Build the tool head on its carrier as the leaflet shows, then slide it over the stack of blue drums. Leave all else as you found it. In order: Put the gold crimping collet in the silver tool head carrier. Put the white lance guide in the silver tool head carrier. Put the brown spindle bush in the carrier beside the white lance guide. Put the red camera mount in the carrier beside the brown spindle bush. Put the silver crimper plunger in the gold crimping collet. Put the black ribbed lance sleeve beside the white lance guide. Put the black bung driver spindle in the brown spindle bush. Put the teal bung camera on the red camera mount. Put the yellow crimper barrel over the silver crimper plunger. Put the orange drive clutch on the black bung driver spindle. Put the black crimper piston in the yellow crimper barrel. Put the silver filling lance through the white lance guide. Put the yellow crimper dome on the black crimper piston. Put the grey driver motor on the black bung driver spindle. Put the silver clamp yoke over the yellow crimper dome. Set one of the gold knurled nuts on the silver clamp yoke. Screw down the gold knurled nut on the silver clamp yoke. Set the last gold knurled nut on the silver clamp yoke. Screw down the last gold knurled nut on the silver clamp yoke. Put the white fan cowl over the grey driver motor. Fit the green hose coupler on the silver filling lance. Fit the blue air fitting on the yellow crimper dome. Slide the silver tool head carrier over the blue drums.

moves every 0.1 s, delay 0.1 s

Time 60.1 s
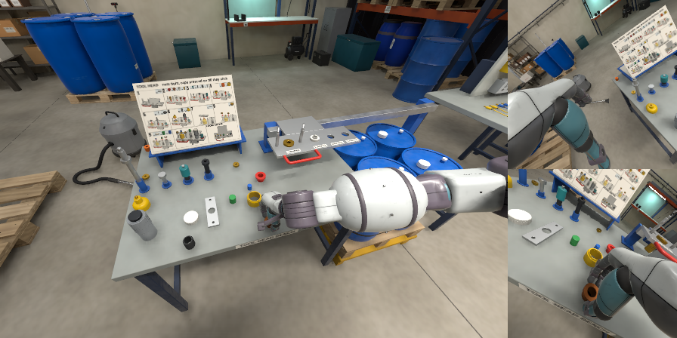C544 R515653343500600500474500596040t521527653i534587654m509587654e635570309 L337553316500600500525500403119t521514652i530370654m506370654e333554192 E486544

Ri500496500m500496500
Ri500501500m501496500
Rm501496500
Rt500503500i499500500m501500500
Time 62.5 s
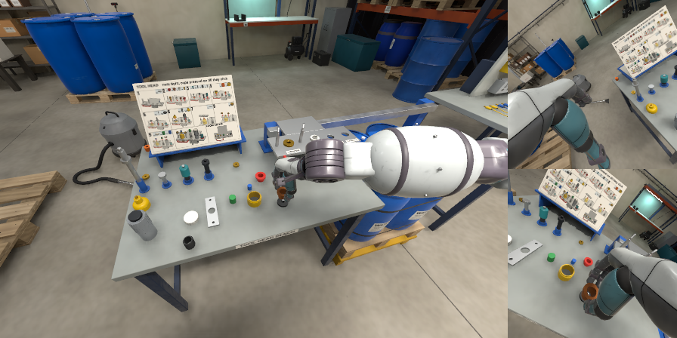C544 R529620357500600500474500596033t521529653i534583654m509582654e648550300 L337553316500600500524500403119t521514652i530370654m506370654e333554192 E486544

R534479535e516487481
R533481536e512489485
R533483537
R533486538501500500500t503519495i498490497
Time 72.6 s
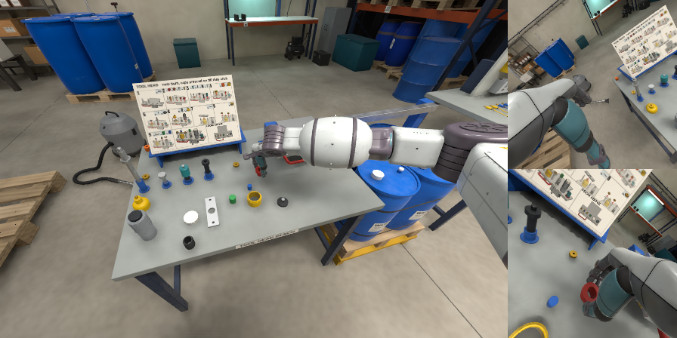C544 R508640400506600502474499597039t521524653i535584655m509584654e615561327 L337554316500600500524500403119t521514652i530370654m506370654e333554192 E486544

R501460499e505480501
R502451500499500500500t502521496e507478500
R504446501t503523495i498487497m499491497e508475499
R506444501
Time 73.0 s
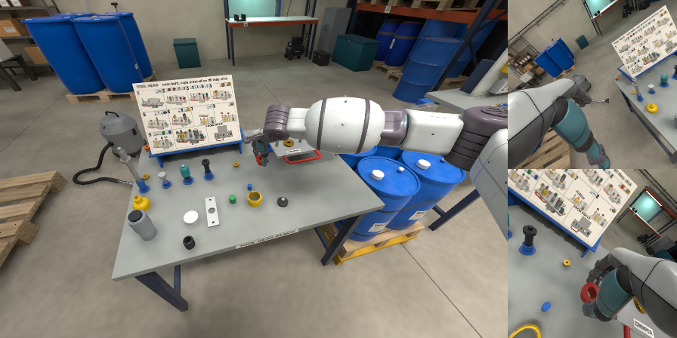C544 R508623400506600502474500597039t521525653i535584655m509584654e617554327 L337553316500600500525500403119t521514652i530370654m506370654e333554192 E486544

R508444500
R512446500e510478495
R516447501499500500500e514476492
R523450502e517478489
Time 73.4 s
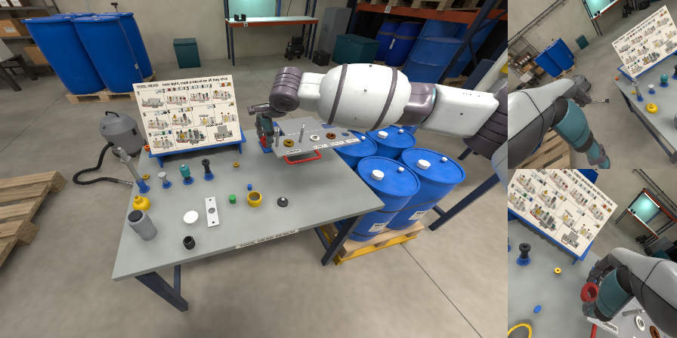C544 R513600400506600502474500597039t522525653i535584655m509584654e621545325 L337554316500600500524500403119t521514652i530370654m506370654e333554192 E486544

R531456501e521482485
R541469502e526489480
R549485502e530495475
R553501503e533501471
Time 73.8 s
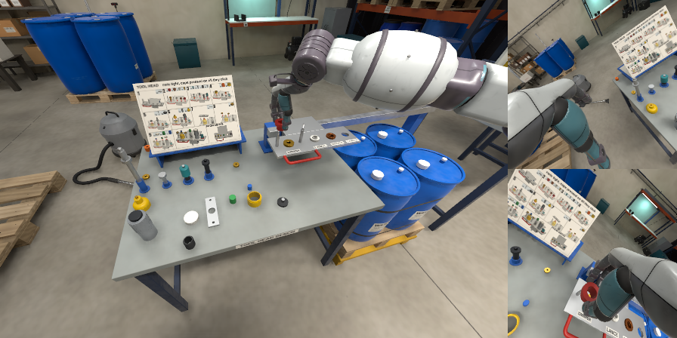C544 R528584401506600501474500597039t522525653i535584655m509584654e630537319 L337554316500600500525500403119t521514652i530370654m506370654e333554192 E486544

R554510505499500501500e530504471
R554516508e527506472
R552515511e525505473
R551517514e520505477
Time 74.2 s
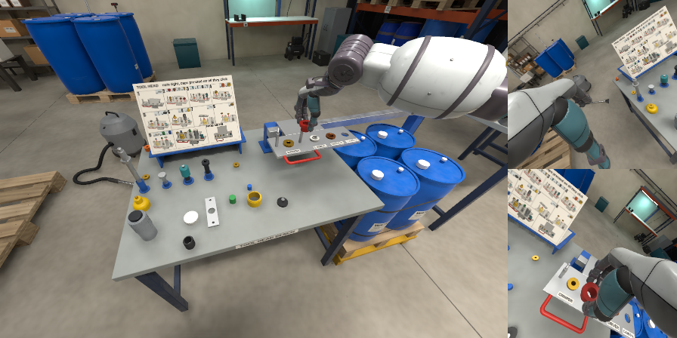C544 R550588403505600500474501597039t522525653i535584655m509584654e643538306 L337554316500600500525500403119t521514652i530370654m506370654e333554192 E486544

R551516518500500500500e516504480
R549514522
R548516525
R546514528
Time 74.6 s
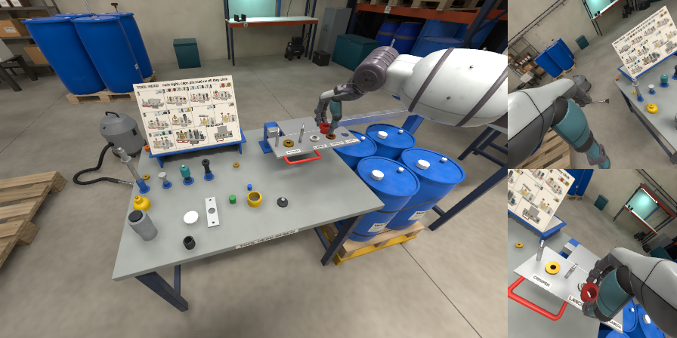C544 R572595411505600500474502596039t522525653i535584655m509584654e650540298 L337554317500600500525500403119t521514652i530370654m506370654e333554192 E486544

R545513531
R543513532500500500500e497502504
R542513532e495502506
R540512530e494504507
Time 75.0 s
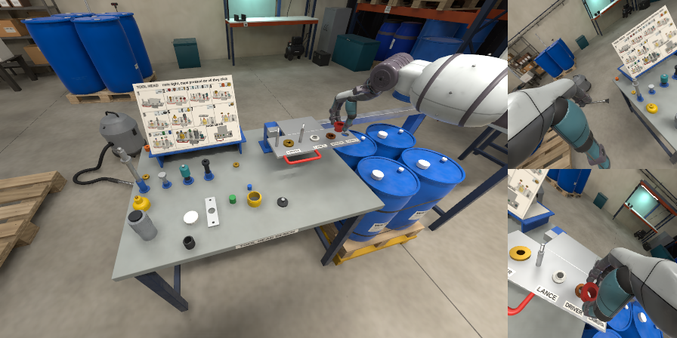C544 R591601424505600499473503596039t522525653i535584655m509584654e650542298 L337554316500600500525500403119t521514652i530370654m506370654e333554192 E486544

R535513526e493504509
R523512518501500500500
R512508510
R504504504
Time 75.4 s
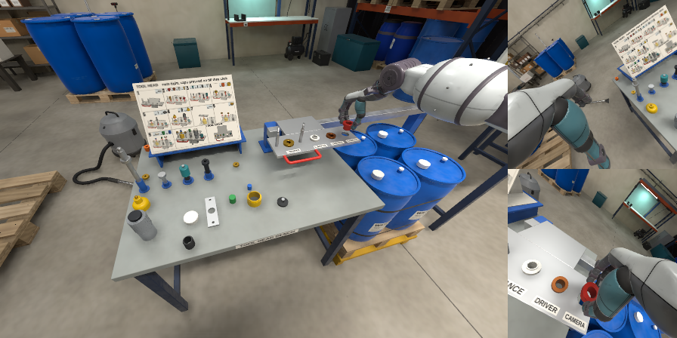C544 R604605433504600499473502596039t522525653i535584655m509583654e647543301 L337553316500600500525500403119t521514652i530370654m506370654e333554192 E486544

hold
hold
hold
hold
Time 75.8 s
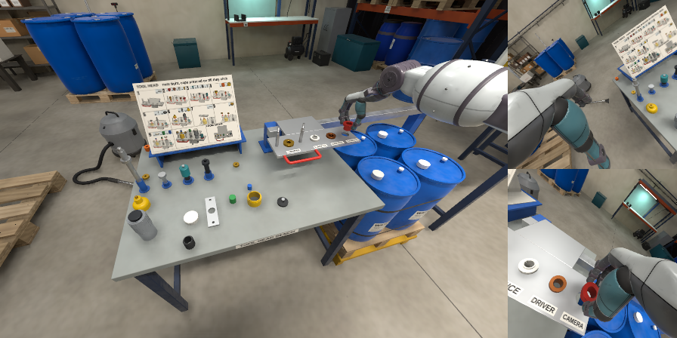C544 R605606434505600499473502596039t522525653i535584655m509583654e647544302 L337553316500600500525500403119t521514652i530370654m506370654e333554192 E486544

R500508500t501522495i497486496
R500515499499500500500
R500517499
R499513500
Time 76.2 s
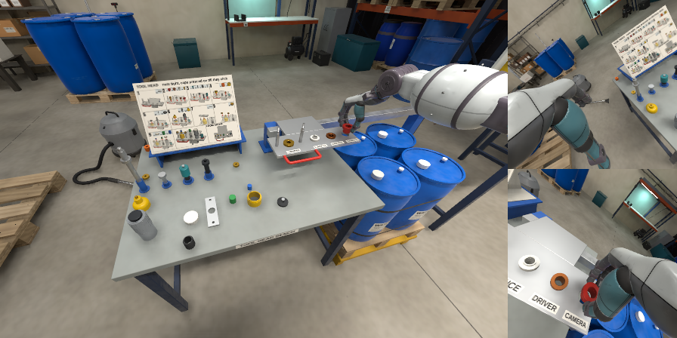C544 R605610434505600499473503596039t521525653i534584655m509584654e647545302 L337553316500600500525500403119t521514652i530370654m506370654e333554192 E486544

R499511500
R500509500
R500507499
hold
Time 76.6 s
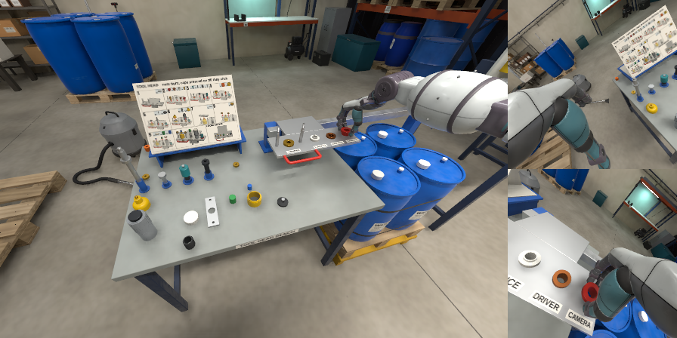C544 R605615434505600499473503596039t521525653i534584655m509584654e646547303 L337553316500600500525500403119t521514652i530370654m506370654e333554192 E486544

hold
hold
R500501500t501511499i499493499m500495499
R500502500t500499500i500499500m500499500
Ri500501500m500501500
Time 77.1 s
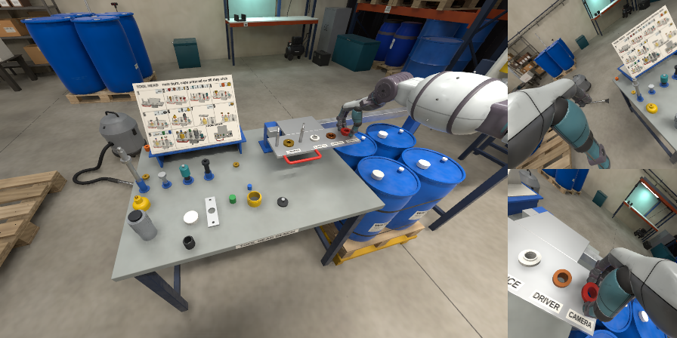C544 R605615434505600499473502596040t520524653i534585655m509584654e646547303 L337553316500600500525500403119t521514652i530370654m506370654e333554192 E486544

hold
Rt500500499i500501500m500501500
Ri500502500m500501500
R500496500t500496500i500506500m500505500
R500489500t501492501i499513500m500513500
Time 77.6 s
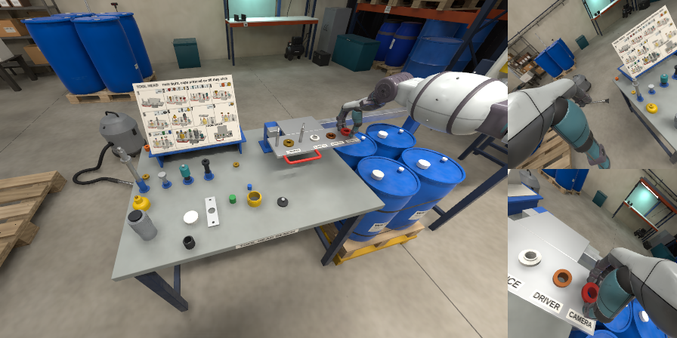C544 R605615434504600499473502596043t520522652i534586655m509586655e646547303 L337553316500600500525500403119t521514652i530370654m506370654e333554192 E486544

R496477499m500511500
R490468497500500501500t501497501i500505500m500506500e502488498
R477464493t500502500
R464466490
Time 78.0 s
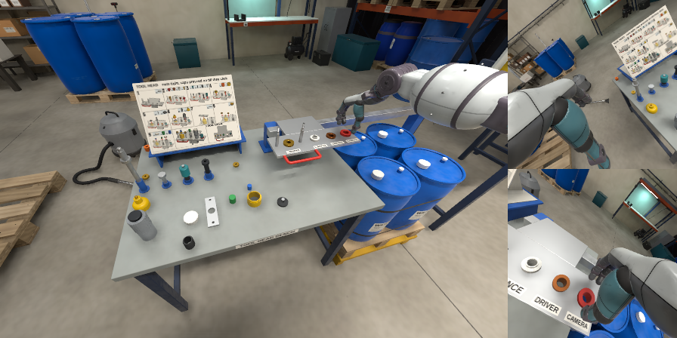C544 R603607433504600499473502596062t521515653i533598655m509597655e647544302 L337553316500600500524500403119t521514652i530370654m506370654e333554192 E486544

R454475487t500503500
R450482486e495493506
R448490485e493494508
R447493485e491497510
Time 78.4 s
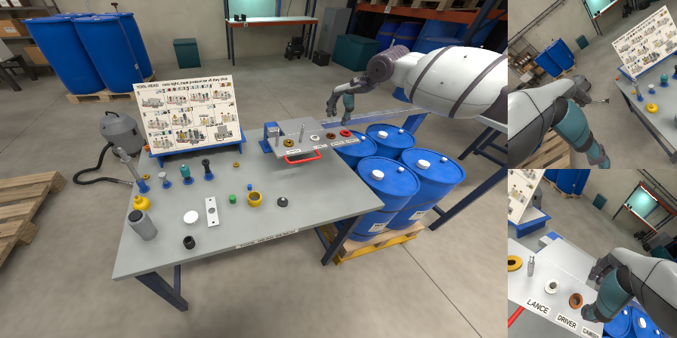C544 R585596428504600499474502596059t521518653i534598655m509597655e646541303 L337554316500600500525500403119t521514652i530370654m506370654e333554192 E486544

R447496485e489499512
R447498484e487499514
R447500484e485500516
R446502485500500501500e483501517
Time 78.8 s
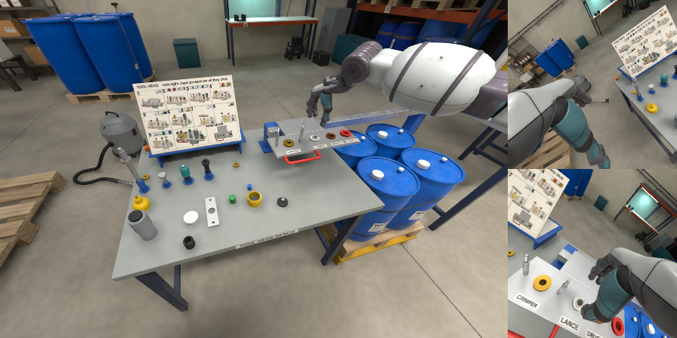C544 R562593422504600499474502596058t521519653i534598655m509597655e641540309 L337554316500600500525500403119t521514652i530370654m506370654e333554192 E486544

R446503485e481501518
R447502486e480500518
R447505485e478502519
R446505486e474502521
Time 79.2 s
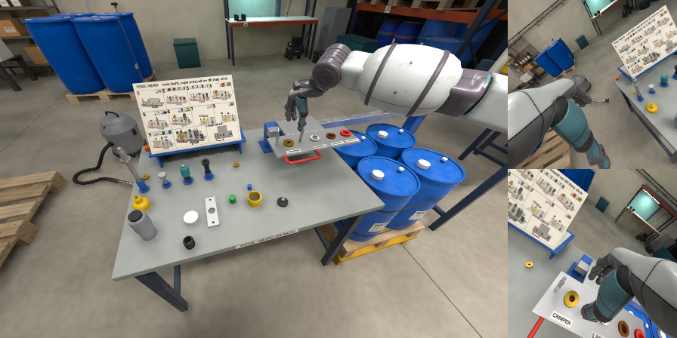C544 R536594415503600500474501597058t521519653i534598655m509597655e631540318 L337553316500600500525500403119t521514652i530370654m506370654e333554192 E486544

R446506486e472502521
R447507487e470503521
R447508488e468504521
R447510488e466505521
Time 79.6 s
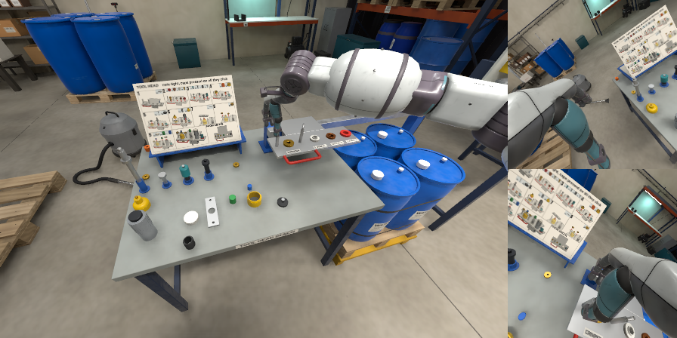C544 R513597409503600500474501597058t521519653i534598655m509597655e618542328 L337554316500600500525500403119t521514652i530370654m506370654e333554192 E486544

R446510488500500501500e464505520
R446511489e462506519
R447512489e460507518
R447513490e458507517
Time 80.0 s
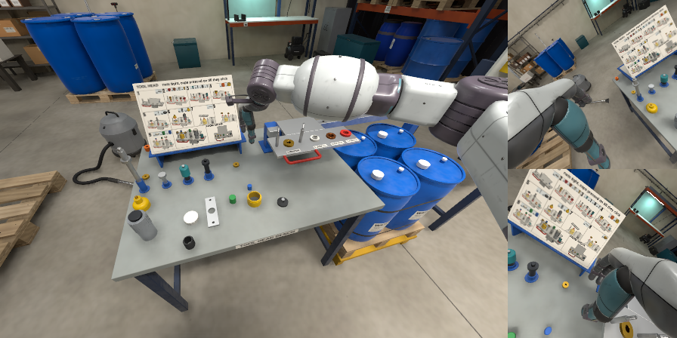C544 R490602404502600499474501597058t521519653i534598655m509597655e601544336 L337553316500600500525500403119t521514652i530370654m506370654e333554192 E486544

R447513491e457507515
R447514491e457509513
R447516492e454509512
R448518492e453509510
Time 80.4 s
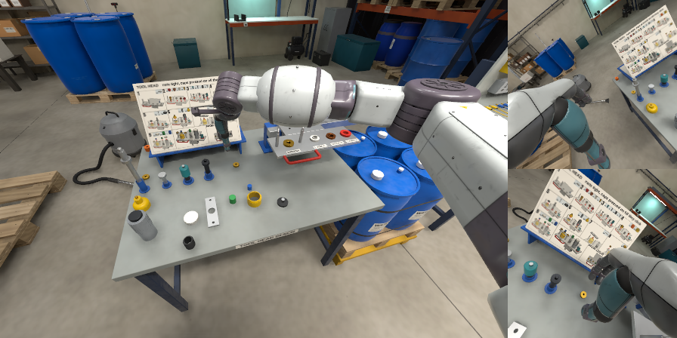C544 R469607401502600499474501597058t521519653i534598655m509597655e587547341 L337554316500600500525500403119t521514652i530370654m506370654e333554192 E486544

R448518493501500501500e454511507
R448518493e453512505
R448519494e452512503
R449519494e451512501
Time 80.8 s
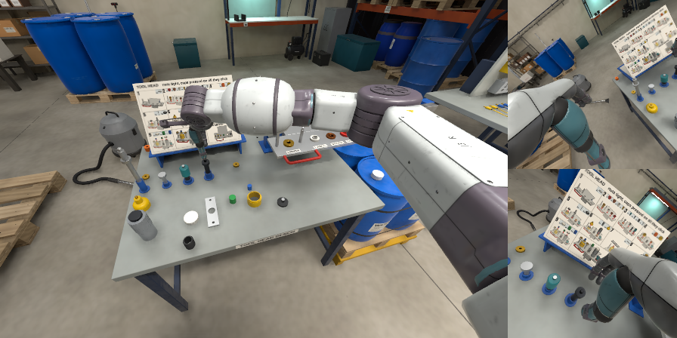C544 R447614398501600499474501597058t521519653i534598655m509597655e566551345 L337554316500600500525500403119t521514652i530370654m506370654e333554192 E486544

R449519494501500501500e451512498
R448519494e449511496
R448520494e449513493
R450521494e449513491
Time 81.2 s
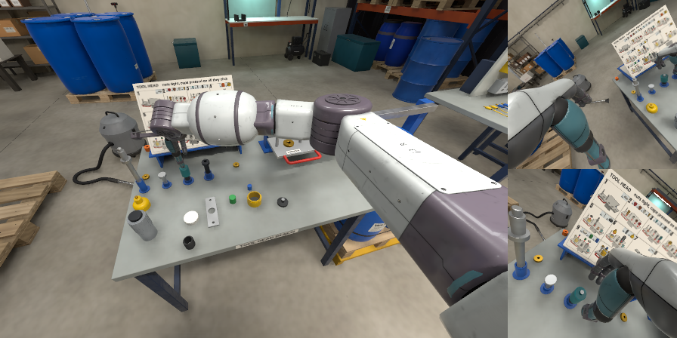C544 R422624395501600499474501597058t521519653i534598655m509597655e538557343 L337553316500600499525500403119t521514652i530370654m506370654e333554192 E486544

R455518495e455511489
R463516496e463510489
R476512497e477508492
R489509499501500501500e489505496
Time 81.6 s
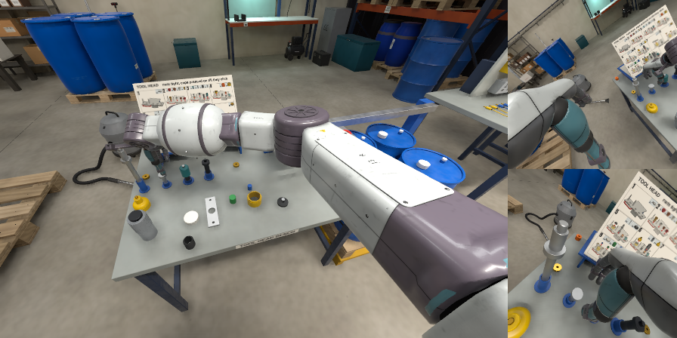C544 R404632393501600499474501597058t521519653i534598655m509597655e522561339 L337554316500600500525500403119t521514652i530370654m506370654e333554192 E486544

hold
R500501501
hold
hold
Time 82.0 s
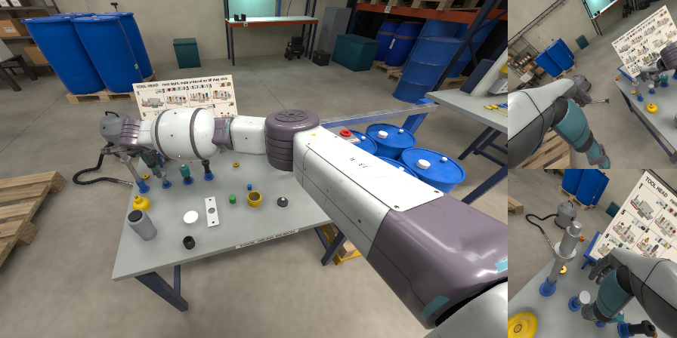C544 R402633393500600500474500597058t521519653i534598655m509597655e521562338 L337553316500600500524500403119t521514652i530370654m506370654e333554192 E486544

hold
hold
hold
R500510498t500503500i500496500m500496500
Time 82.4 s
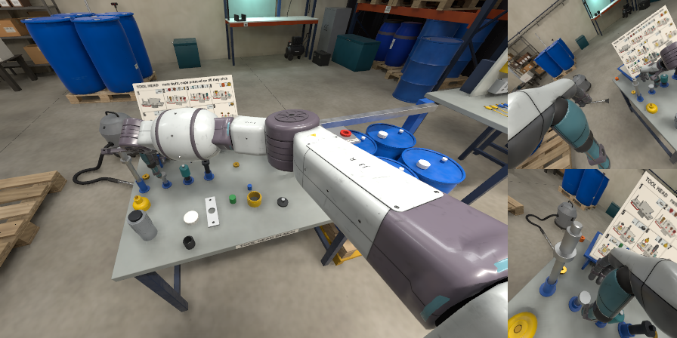C544 R402633393500600500474500597058t521519653i534598655m509597655e521562339 L337553316500600500525500403119t521514652i530370654m506370654e333554192 E486544

R499519497t500505500i500494500m500495500
R499522498i500494500m500495500
R499517500t500504500i500494500m500495500
R501510500t500504500i500494500m500495500
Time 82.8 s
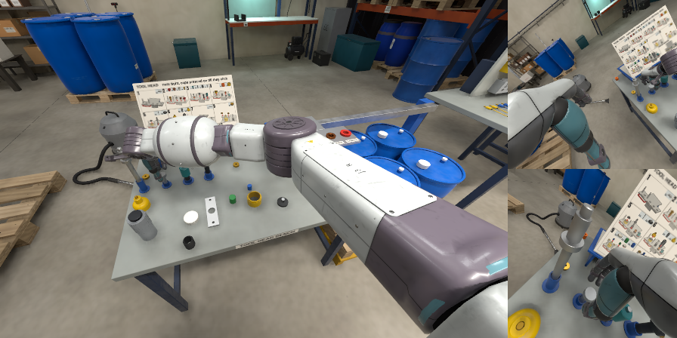C544 R402641392500600500474500597047t522524654i534591655m509591655e520567337 L337553316500600500525500403119t521514652i530370654m506370654e333554192 E486544

Rt500504500i500493500m500495500
Rt500505500i500493500m500495500
R500500500t500505500i500493500m500495500
Rt500505500i500493500m500495500
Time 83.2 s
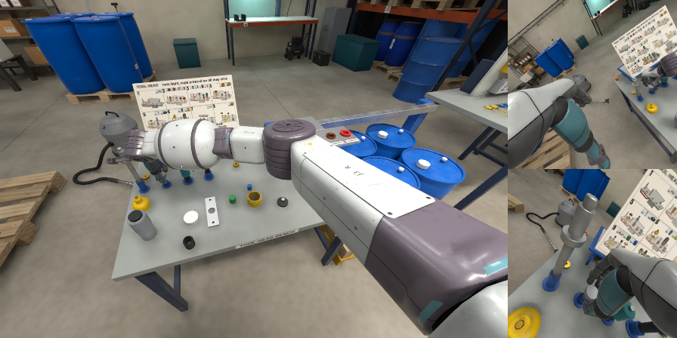C544 R402642392500600500474500597036t522528654i534583655m509586655e520567337 L337553316500600500525500403119t521514652i530370654m506370654e333554192 E486544

Rt500505500i500493500m500495500
Rt500505500i500493500m500495500
Rt500501500i500498500m500495500
Ri499499499m500495500
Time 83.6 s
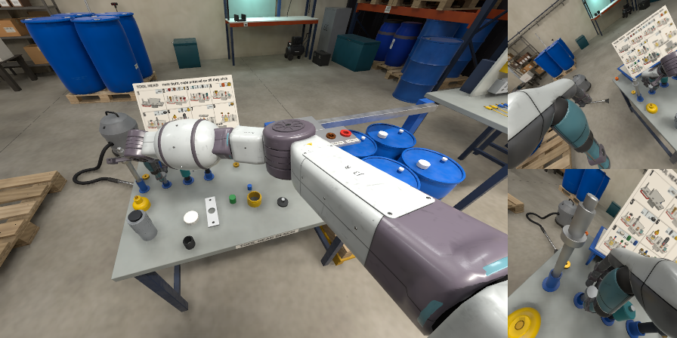C544 R402642392500600500474500597026t522532654i534576656m509579655e520567337 L337553316500600500525500403119t521514652i530370654m506370654e333554192 E486544

Rt500507498i499494498m500499499
Rt501516497i499491498m500497498
Rt501519495i499489497m500495497
Rm500494497
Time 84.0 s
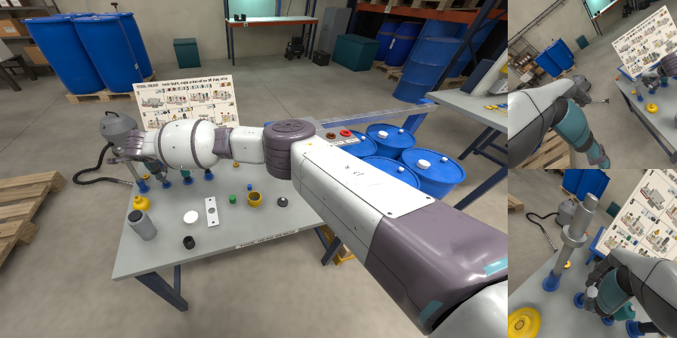C544 R402642392500600500474500597023t521534653i534575655m509579654e520567337 L337553316500600500525500403119t521514652i530370654m506370654e333554192 E486544

R500499500m500493497
R500492500t503516496
R500484500
R500478500e502486504
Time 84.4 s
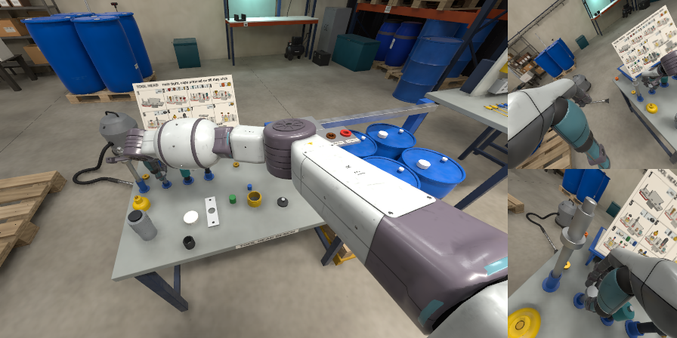C544 R402640392500600500474500597022t520534653i535575655m509579654e520567337 L337553316500600500525500403119t521514652i530370654m506370654e333554192 E486544

R500478500t503517496i497489497e501485504
R500485500t504520495i497488496m499491497
R500495499t504522494i497487495
Ri497486495m499490496
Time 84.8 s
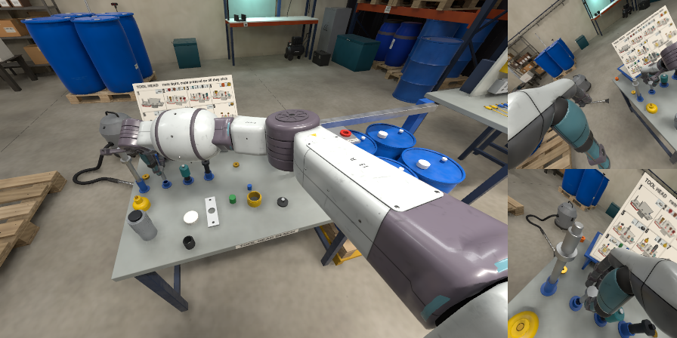C544 R402633392500600500474500597022t521534653i534575655m509578654e521562339 L337553316500600500525500403119t521514652i530370654m506370654e333554192 E486544

Rt504523493
R500498501
R501489501
R505478501
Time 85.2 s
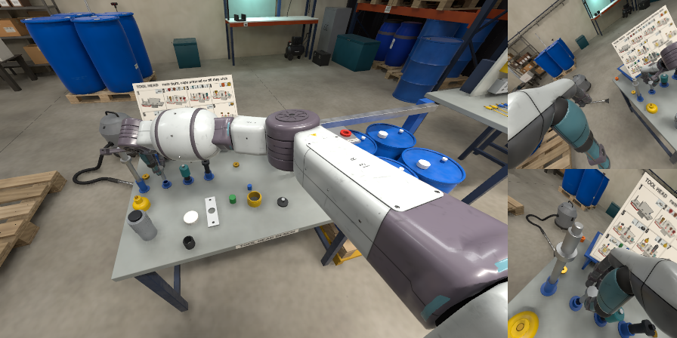C544 R402632392500600500474500597022t521534653i534575655m508578654e521562338 L337553316500600500525500403119t521514652i530370654m506370654e333554192 E486544

R514467502
R525462503e528479510
R535463505e537478511
R541465507e542481510
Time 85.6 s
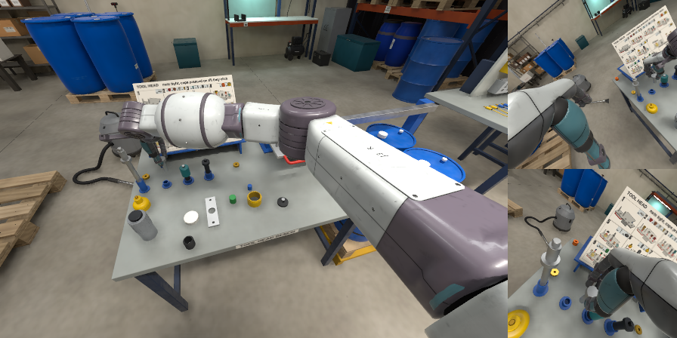C544 R411617393500600501474499597022t521534653i534575655m508578654e532554343 L337554316500600500524500403119t521514652i530370654m506370654e333554192 E486544

R546472507e547486508
R548474508e548486506
R550479507e549488504
R551480508e550489501
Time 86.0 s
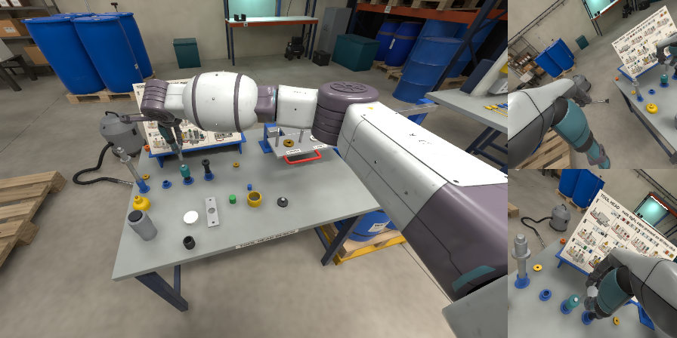C544 R429607396500600501474499597022t521534653i534575655m508578654e547549345 L337554316500600500524500403119t521514652i530370654m506370654e333554192 E486544

R552482508e549490499
R552482508e548490497
R552484508e547492495
R551482509e545491493
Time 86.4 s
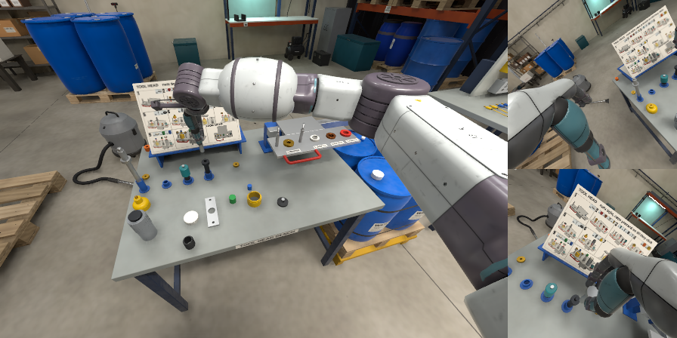C544 R451599399500600501474499597022t521534653i534575655m508578654e568545345 L337553316500600500524500403119t521514652i530370654m506370654e333554192 E486544

R551482509e545491491
R551482508e544491489
R551482508e544492487
R551481509e542491486
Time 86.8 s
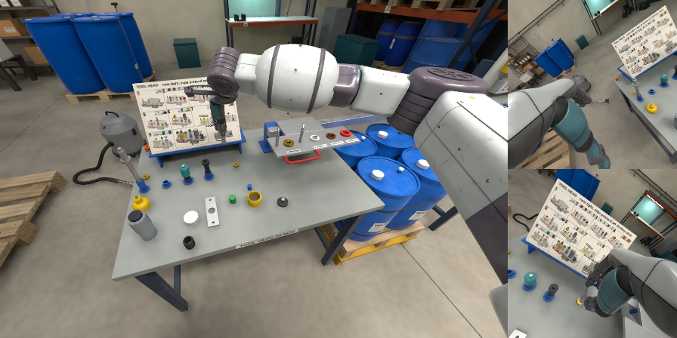C544 R475590403500600501474499597022t521535653i534575655m508578654e593541339 L337554316500600500524500403119t521514652i530370654m506370654e333554192 E486544

R550482509e540492485
R549480510e538492484
R549479510e536492483
R550480510e536492481
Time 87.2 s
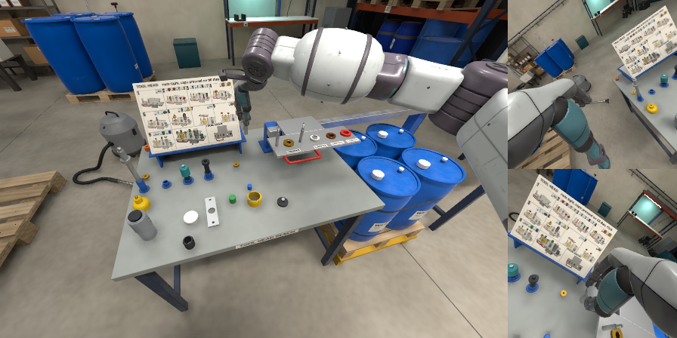C544 R494583406500600500474500597021t521535653i534575655m508578654e605538334 L337553316500600500525500403119t521514652i530370654m506370654e333554192 E486544

R550479510e533492481
R550481510e531494481
R550487510e531499480
R550495511500500500500e529501480
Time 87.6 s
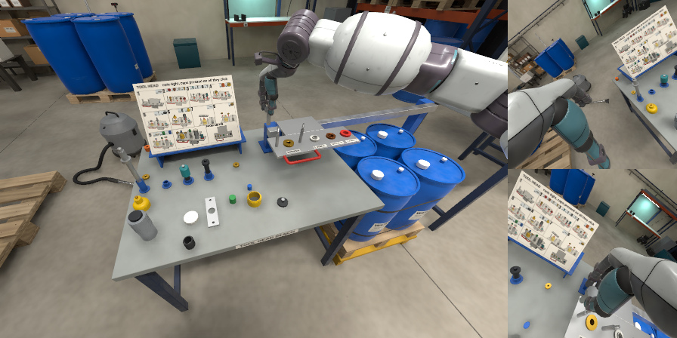C544 R519575411500600500474500597021t521535653i534575655m508578654e623535324 L337553316500600500525500403119t521514652i530370654m506370654e333554192 E486544

R545511510e527505480
R537526508e522509483
R524538505e515514488
R513541503e508515493
